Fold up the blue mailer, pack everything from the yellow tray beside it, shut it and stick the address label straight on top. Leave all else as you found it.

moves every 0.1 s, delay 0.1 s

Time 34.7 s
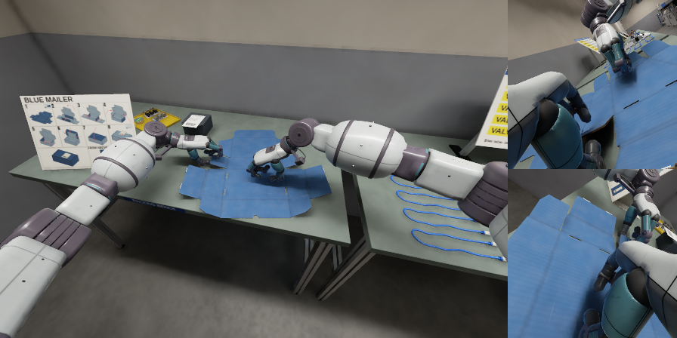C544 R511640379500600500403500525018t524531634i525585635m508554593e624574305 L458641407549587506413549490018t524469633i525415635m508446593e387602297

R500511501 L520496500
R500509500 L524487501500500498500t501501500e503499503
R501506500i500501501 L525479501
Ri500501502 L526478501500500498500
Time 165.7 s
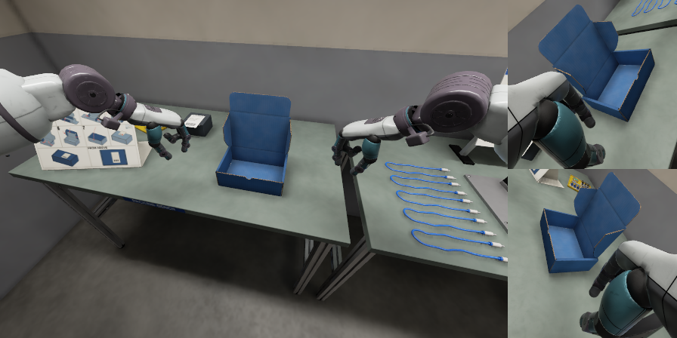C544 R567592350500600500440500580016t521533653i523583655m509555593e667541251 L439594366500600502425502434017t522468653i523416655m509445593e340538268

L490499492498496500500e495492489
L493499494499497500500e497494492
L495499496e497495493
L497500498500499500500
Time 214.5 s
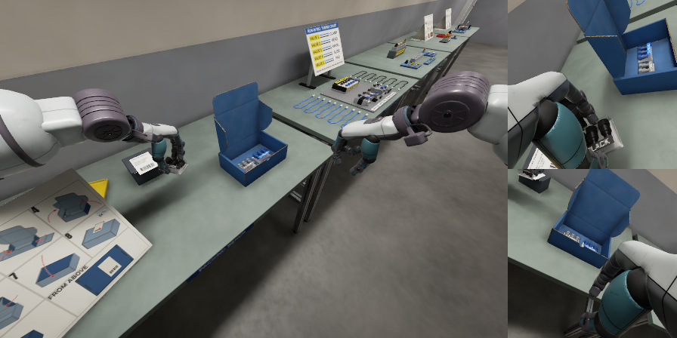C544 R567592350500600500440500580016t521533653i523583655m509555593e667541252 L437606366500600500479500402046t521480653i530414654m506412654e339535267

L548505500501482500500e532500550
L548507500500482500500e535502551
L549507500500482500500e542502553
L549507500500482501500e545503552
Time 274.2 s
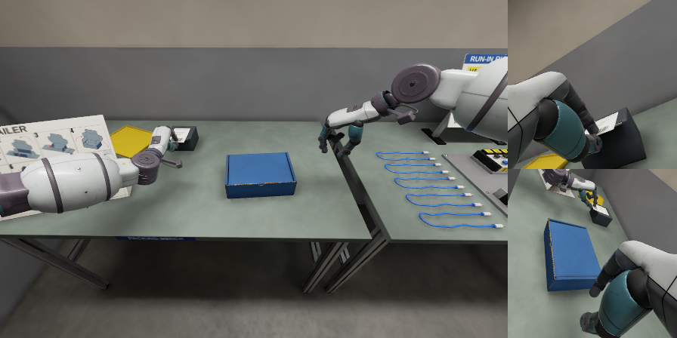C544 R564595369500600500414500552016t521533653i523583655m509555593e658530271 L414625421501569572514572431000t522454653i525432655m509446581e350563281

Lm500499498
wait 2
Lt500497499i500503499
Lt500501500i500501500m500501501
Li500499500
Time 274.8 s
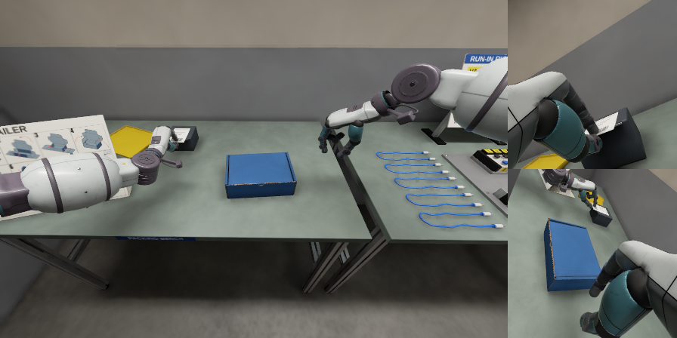C544 R564595369500600500414500552016t521533653i523583655m509555593e658530271 L414626421501569572514572431000t522455653i525432655m509445579e350563281

Lt500501500
Lt500501500i500498500
Lt500501500i500498500
Lt500505500i499494500m500500501
Lt500509500i498491500m500500503
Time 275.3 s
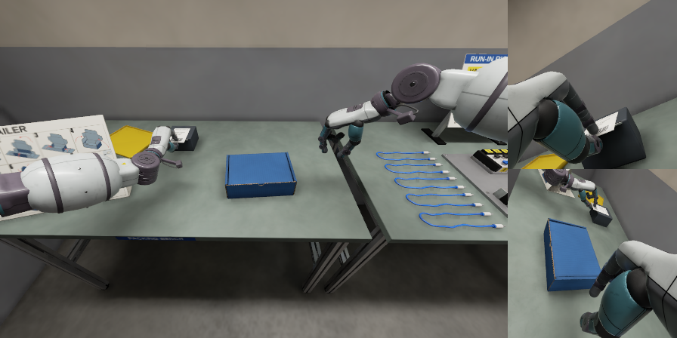C544 R564595369500600500414500552016t521533653i523583655m509555593e658530271 L414626421501569572514571431000t521456653i525430655m509446580e350563281

Lt500510500i499492500m500500508
Lt500510500m500500506
Li500499500m500500504
Lt500499500m500500503
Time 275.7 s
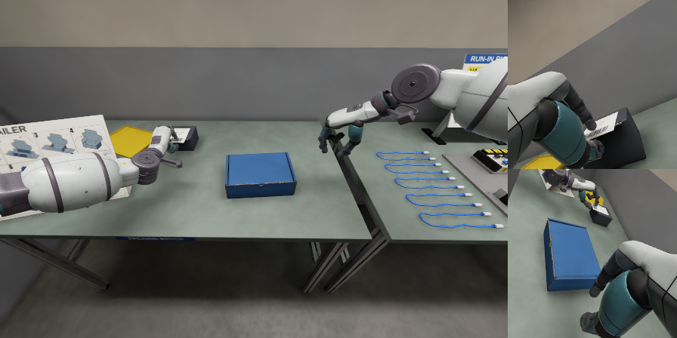C544 R564595369500600500414500552016t521533653i523583655m509555593e658530271 L414626421501569572513571431010t521464653i523421655m509446586e350563281

L500500502t500496500
L500500504m500500503
L500500505m500500503
L500500506e503497505
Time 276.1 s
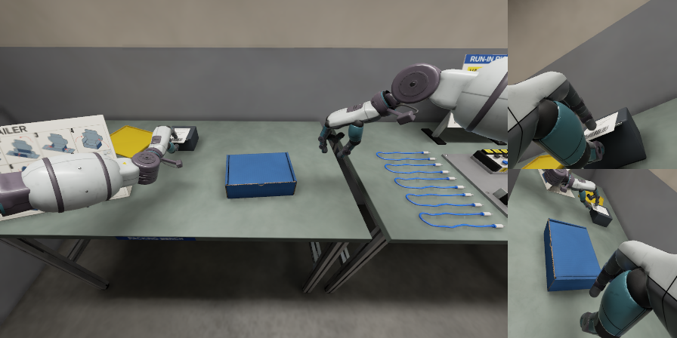C544 R564595369500600500414500552016t521533653i523583655m509555593e658530271 L414626422501569572514571431009t522463653i524422655m509446589e350563282

L501500505m500500503
Lm500499502
hold
Li500501500
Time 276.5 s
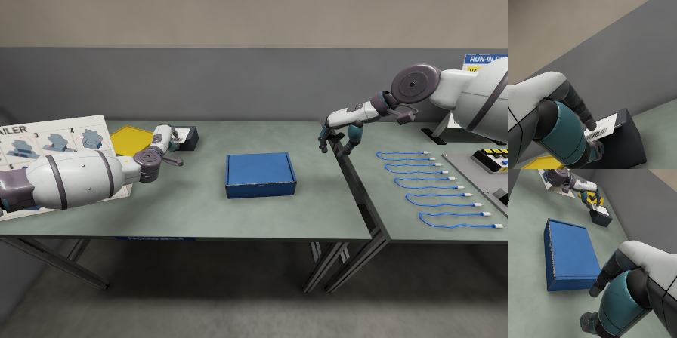C544 R564595369500600500414500552016t521533653i523583655m509555593e658530271 L414626424501569572514571431009t522463653i524422655m509445593e351563283

Lt500496500i500504500
hold
Li501504500
Lt500497500i501504500
Lt500497500i501504500
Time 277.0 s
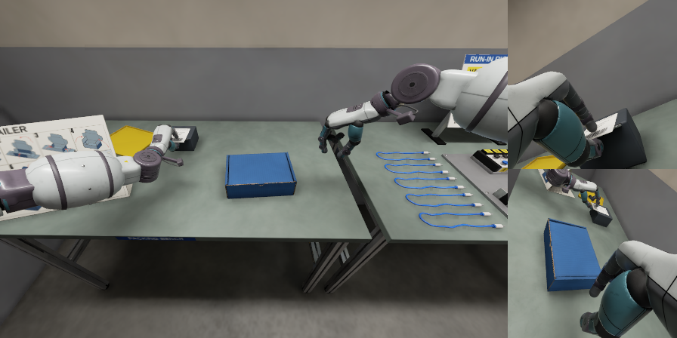C544 R564595369500600500414500552016t521533653i523583655m509555593e658530271 L414626424501569572514571431003t522459653i524426655m509445593e351563283

Lt500497500i500504500
Lt500496500i500504500
Li500499500
Lt500496500i500499500
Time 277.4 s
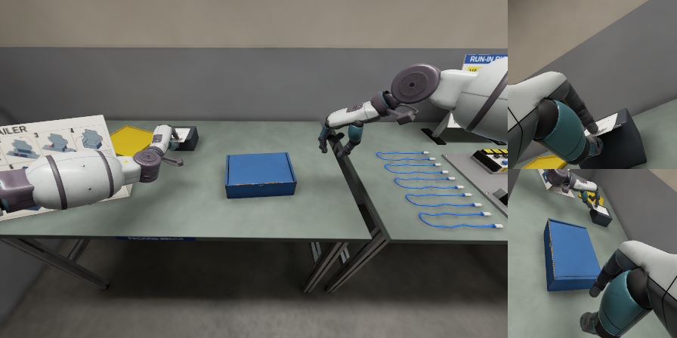C544 R564595369500600500414500552016t521533653i523583655m509555593e658530271 L414626424501569572514571431000t522456653i524429655m509445593e351563283

Lt500495500
Lt500499499i501504499
Lt500496498i501508498m500500497
Lt500496498i501510497m500501496
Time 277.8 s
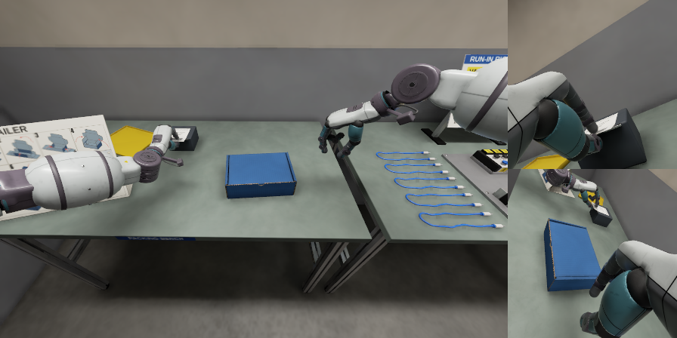C544 R564595369500600500414500552016t521533653i523583655m509555593e658530271 L414626424501569572513571431000t522454653i524428655m509445593e351563283

Li501508498
Lm500500496
Lt500496499m500500496
Lm500500496
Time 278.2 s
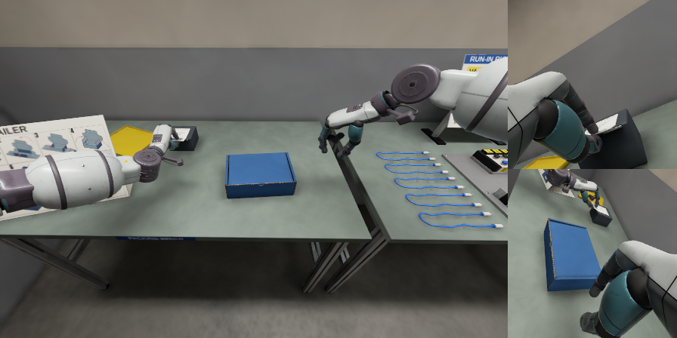C544 R564595369500600500414500552016t521533653i523583655m509555593e658530271 L414625424501569572514572432000t522453652i525430655m509446589e351563283

Lm500500496
Lm500500496
Lm500500496
Lm500500496
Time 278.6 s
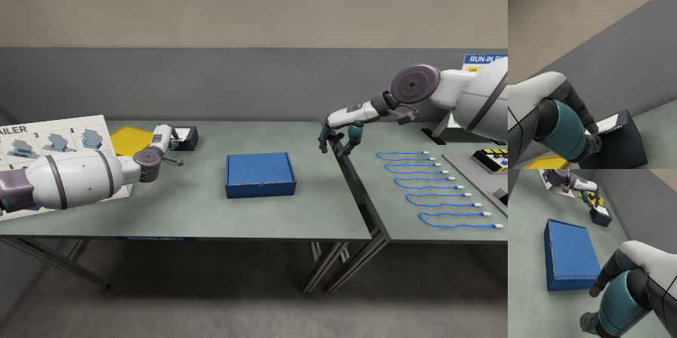C544 R564595369500600500414500552016t521533653i523583655m509555593e658530271 L414625424501569572514572432000t522453652i525430655m509446583e351563283

Lm500499497
hold
Lm500499499
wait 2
L500495499
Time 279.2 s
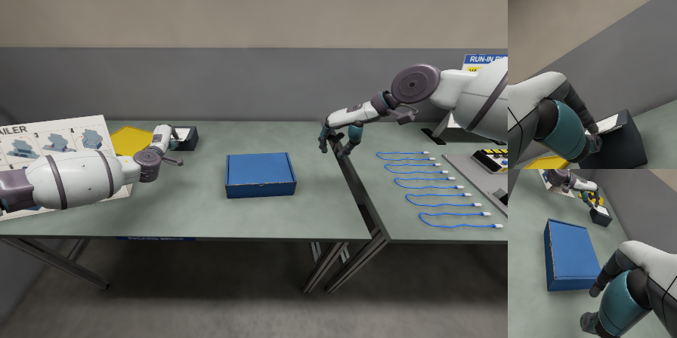C544 R564595369500600500414500552016t521533653i523583655m509555593e658530271 L414625424501569572514572432000t522453652i525430655m509445579e351563283

L500488497
L500483496t500497499
L500480495t500496499
L500478495t500499500i500501500m500500501e494487495
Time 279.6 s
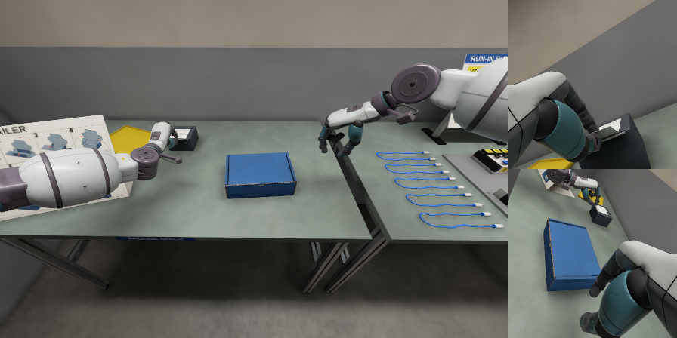C544 R564595369500600500414500552016t521533653i523583655m509555593e658530271 L414620423501569572514572431000t522451652i525434654m509445579e349560281

L500476494t500501500i500499500m500500503
L500471491m500501504
L500468488m500501504
L499465485m500501503e489483486
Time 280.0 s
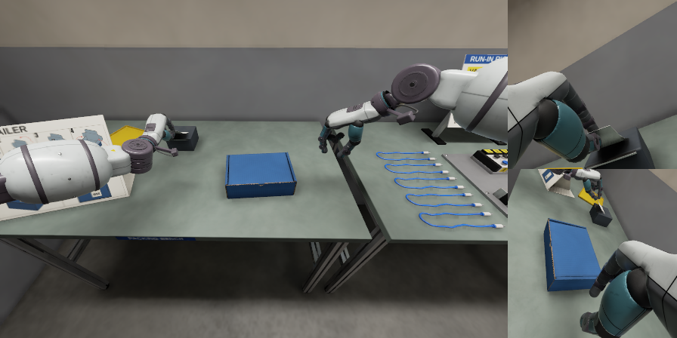C544 R564595369500600500414500552016t521533653i523583655m509555593e658530271 L414608419501569572514571431000t522452652i525433654m509445582e346554277

L500467484t500499500i500501500m500500502e490482487
L500479490
L500494497
Lm500500501
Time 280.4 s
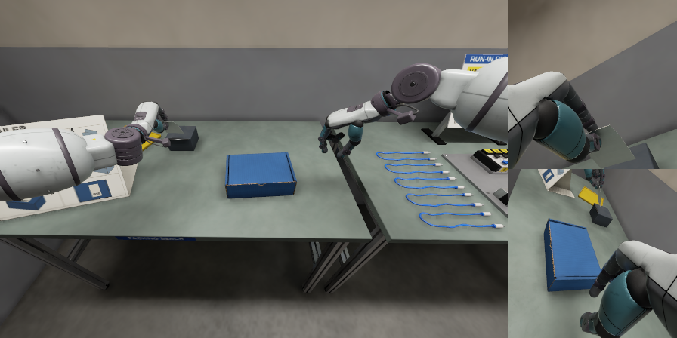C544 R564594369500600500414500552016t521533653i523583655m509555593e658530271 L414597415501569572514571431000t522452652i525433654m509446584e343549274

hold
hold
hold
L501498499
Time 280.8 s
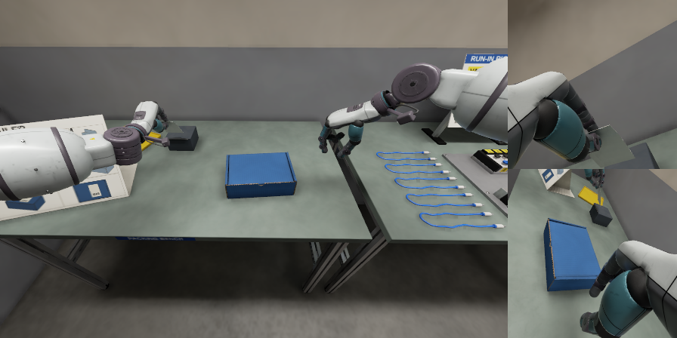C544 R564595369500600500414500552016t521533653i523583655m509555593e658529270 L414597414501569572514571431000t522452652i525433654m509446585e343549273

hold
R500500500 L501499500
hold
hold
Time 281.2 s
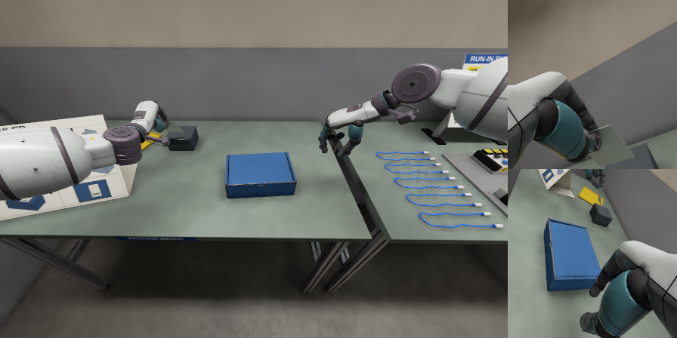C544 R564594369500600500414500552016t521533653i523583655m509555593e658529271 L414597414501569572514571431000t522452652i525433654m509446585e343549273

hold
L520500492
L541500485
R501500500 L550500482500499500500e513503521
L550499483500498500500t500498500i500502500m500500499e515502524
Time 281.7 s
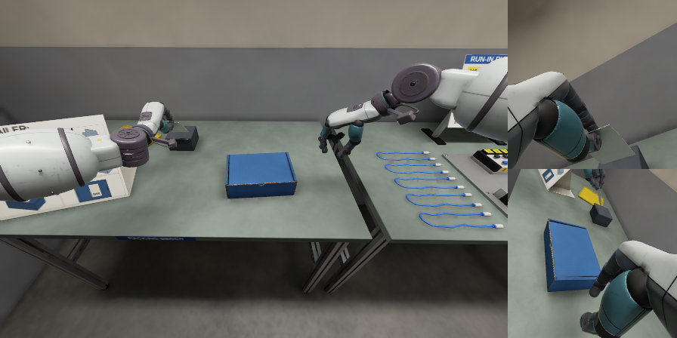C544 R564594369500600500414500552016t521533653i523583655m509555593e659530271 L425596410501569572514571431000t522452652i525433654m509446585e346551278

L550499483i500502499m500500498e517504525
L549500482499499501500t500497499i500503499m500500497e520506526
L548499482499499500500t500496499m500499497e522507527
L549499482500498500500i500504499m500499497e524507529
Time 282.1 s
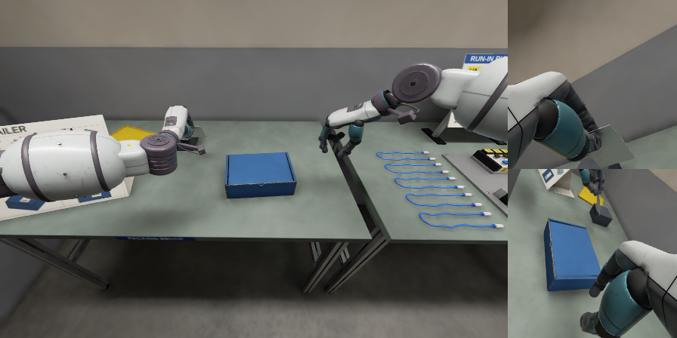C544 R564594369500600500414500552016t521533653i523583655m509555593e658530271 L447596402500569572515571431000t522451652i525434654m509445583e354553289

L549500482i501504499m500499497e528507531
L550499483t501496499i501505499e531508531
L549500483500499500500m500500498e532510530
L548499483500498500500t501495498e536509531
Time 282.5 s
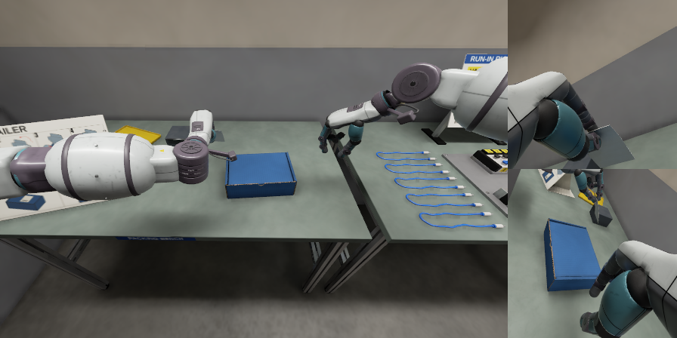C544 R564594369500600500414500552016t521533653i523583655m509555593e658529271 L465596395498569572516571432000t522451653i525434654m509444580e363555299

L548499482e538509530
L549499482499499500500e541510529
L549499482t500494499e544511527
L548500483500499501500e545510526
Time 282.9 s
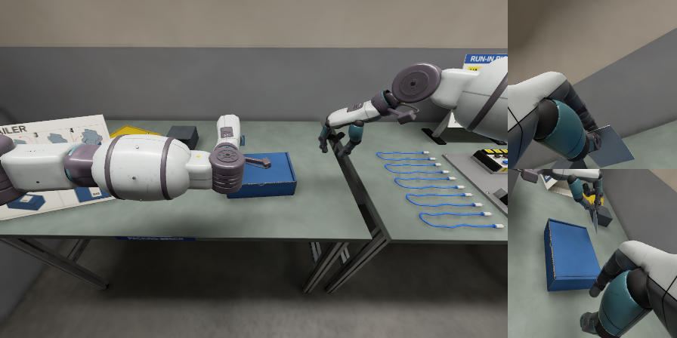C544 R564594369500600500414500552016t521533653i523583655m509555593e659529271 L486595387497569572518571432000t522451652i525435655m509444579e379560311

L542504485500498501500i500505498e542511522
L534510487i501506498e536512516
L521517491e522513507
L508525494e511515501
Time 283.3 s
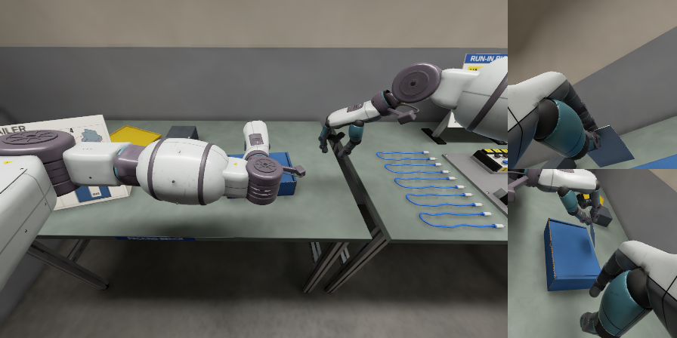C544 R564594369500600500414500552016t521533653i523583655m509555593e658529270 L504597380496570572518571432000t521451653i525434655m509444579e397564321

L502526494e504515498
L500524493e502514497
L500520493e502511497
L501518492e502510498
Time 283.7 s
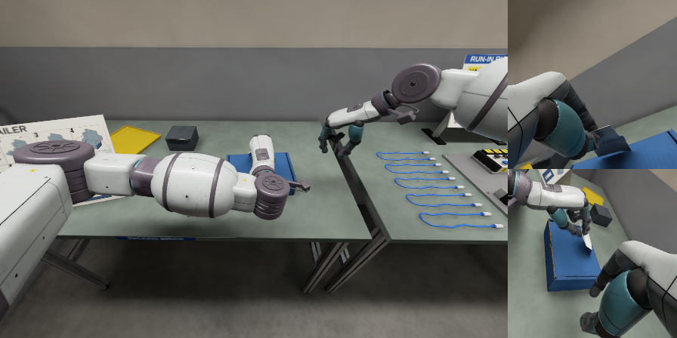C544 R564594369500600500414500552016t521533653i523583655m509555593e659529271 L507608377495570572518571432000t521451653i525435655m509444579e401572320

L501515491e502509498
L501513491e502508498
L500510493e502506499
L500510493e501506499
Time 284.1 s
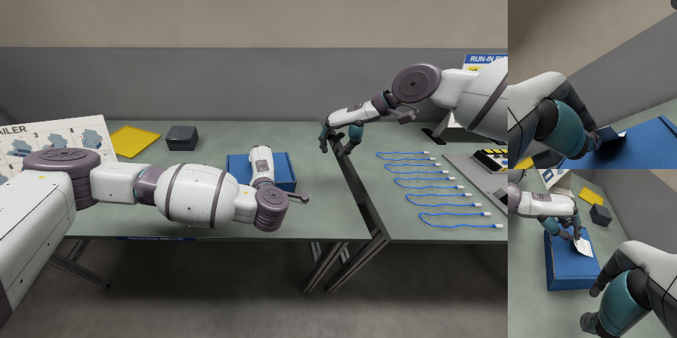C544 R564594369500600500414500552016t521533653i523583655m509555593e658530271 L507615373495570572518571432000t521451653i525435655m509444579e401576319

L500508495e501505499
L501506497e501504499
L500504498e501503499
Le500501500
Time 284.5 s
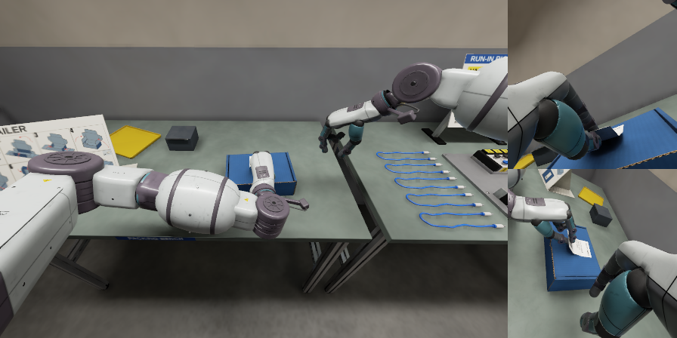C544 R564594369500600500414500552016t521533653i523583655m509555593e658529271 L507618371496570572518571432000t521451653i525435655m509444579e402577319

hold
hold
hold
hold
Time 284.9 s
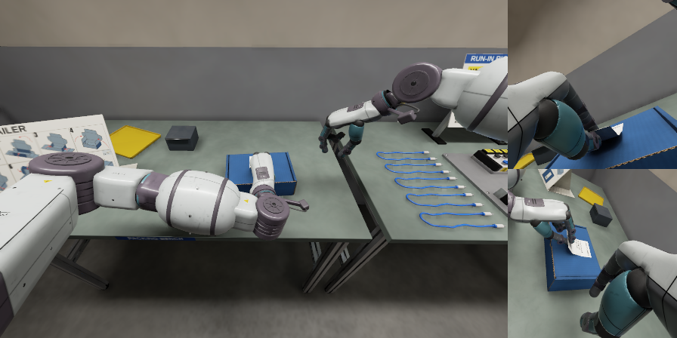C544 R564594369500600500414500552016t521533653i523583655m509555593e659529270 L507618371495570572518571432000t521451653i525435655m509444579e402577319

L500501500
hold
hold
hold
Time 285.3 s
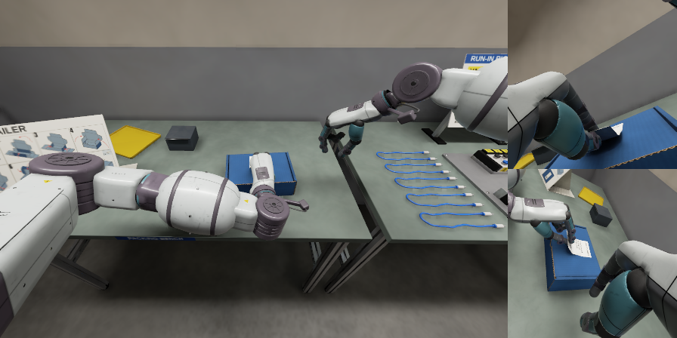C544 R564594369500600500414500552016t521533653i523583655m509555593e659529270 L507618371495570572518571432000t521451653i525435655m509444579e402577319

R479504508500494500500 L501500500500499499500
R459507516500488500500e475498541 L502500500500498499500
R449510520500486499500e468499548 L501501502500497500500
R449509521500487500500e467503545 L501501503500497500500
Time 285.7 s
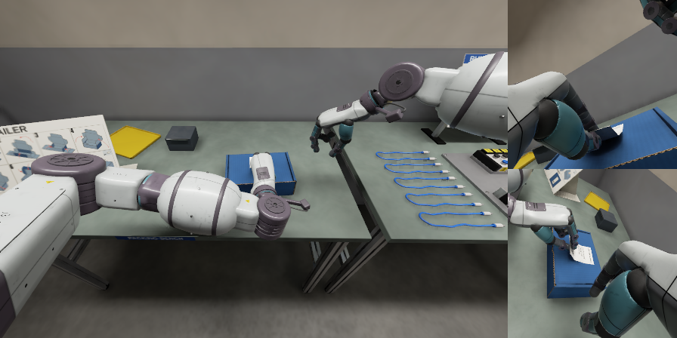C544 R555595372500600500410500544016t521533653i523583655m509555593e653529280 L507617371495570572520571432000t521451653i525435655m509444579e402578320

R451508519500487500500e465504543 L503500501500497500500
R452509517501486500500e463505541 L503501498
R452507518501486501500e461507539 L502499499500499500500
R451508518500487501500e459511538 L500500500500499500500
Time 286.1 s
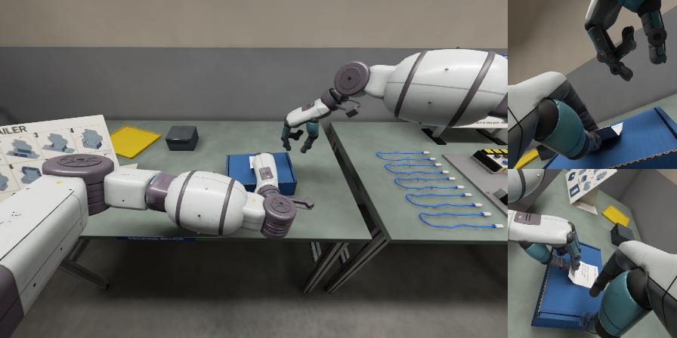C544 R534600381501600500403501524016t521533653i523583655m509555593e638531299 L508618372492570571523571433000t521451653i525435655m509444579e406579320

R451509519500487500500e457513536
R453510518501487500500e455511533
R463513515501489500500e462510525
R475520509501493500500e473513517
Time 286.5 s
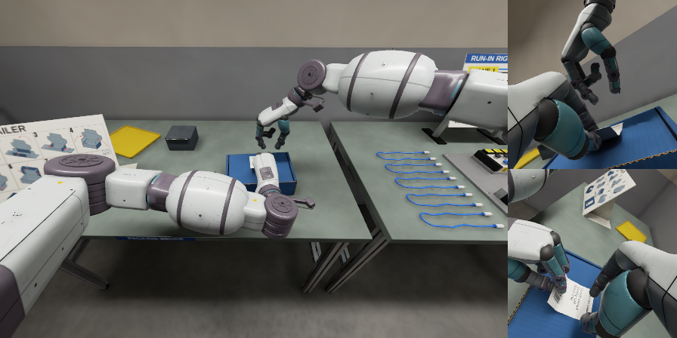C544 R510604389500600500400500502016t521533653i523583655m509555593e615537317 L509618372491570571523571434000t521451653i525435655m509444579e407579320

R488528504e487517508
R497527502501499501500e496514502
R501519500
hold
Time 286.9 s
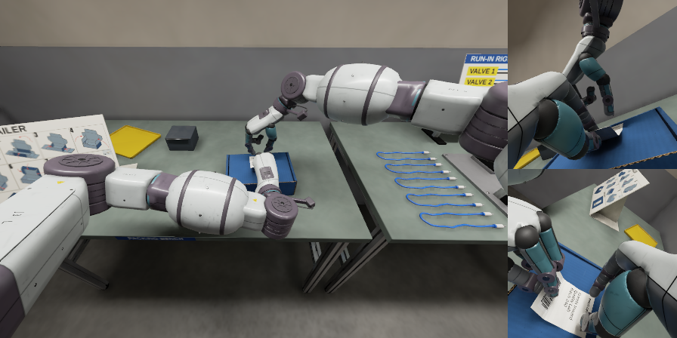C544 R505615391500600500400500497016t521533653i523583655m509555593e611542319 L508618371491570571523571433000t521451653i525435655m509444579e406579320

hold
hold
R501504500
R501508500
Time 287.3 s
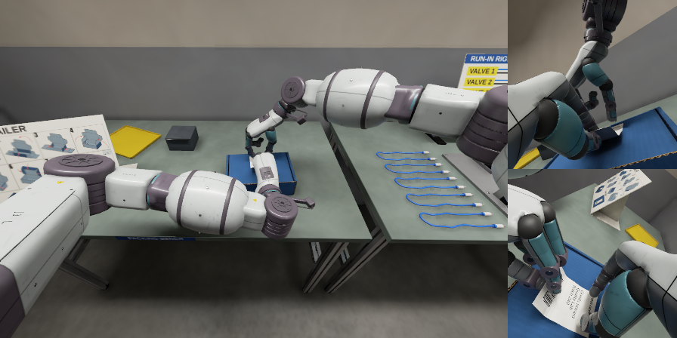C544 R506615391500600500400500497016t521533653i523583655m509555593e611543319 L509618371491570571523571433000t521451653i525435655m509444579e406579320

R501508500
R500506500
R500506500
R500505500
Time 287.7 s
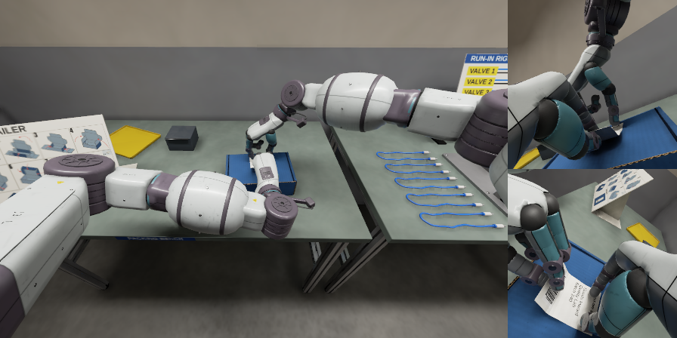C544 R506618391500600500400500497016t521533653i523583655m509555593e611544319 L508618371491570571523571433000t521451653i525435655m509444579e406579320

R500503500
hold
R500503500
Lt502494498
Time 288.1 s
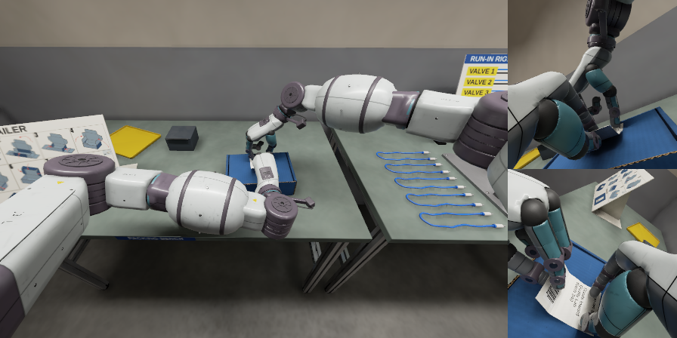C544 R506619391499600500400499497016t521533653i523583655m509555593e611545319 L508618371491570571523571434000t521451653i525435655m509444579e406579320

Lt501495499i500504499
Lt500498500i500501500
Lt500501500i500499500
Ri500501500
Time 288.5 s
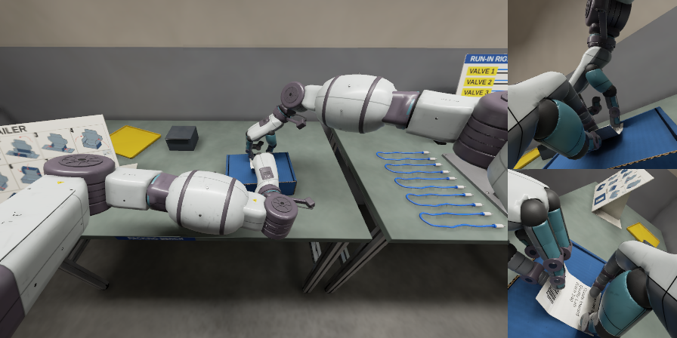C544 R506619391499600500400499497016t521533653i523583655m509555593e611545319 L508618371491570571523571433000t521451653i525434655m509444579e406579320

Lt500501500
Lt500502500i500499500
Lt500504500i500497500
Lt500508500i499492500m500501504
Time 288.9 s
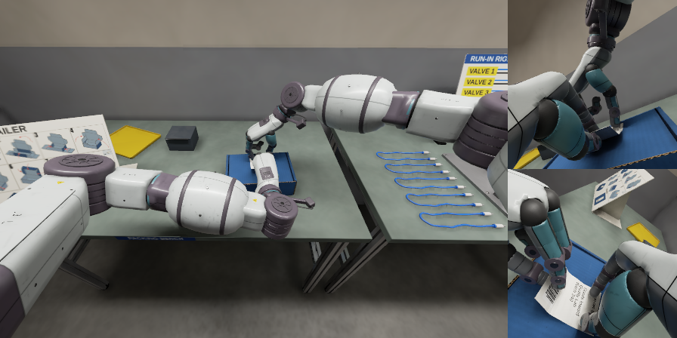C544 R506619392499600500400499497016t521533653i523583654m509555593e611545319 L508618371491570571523571433000t521453653i525433655m509444579e406579320

Ri499502501 Lt501511500i499491500m500500507
Lt501511500m500500507
Li499496500m500500504
Lt502505500m500500503
